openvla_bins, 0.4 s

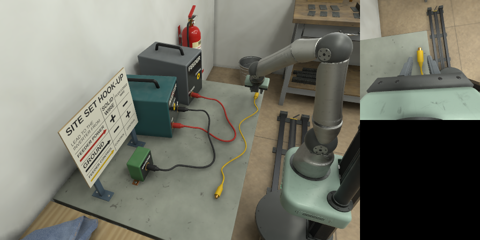R 408 -156 1321, 27 30 91, 91 22 -35, 38. Base. Camera 857, -7 -74 -67

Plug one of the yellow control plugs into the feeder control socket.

129 129 130 127 128 129 88 128 128 128
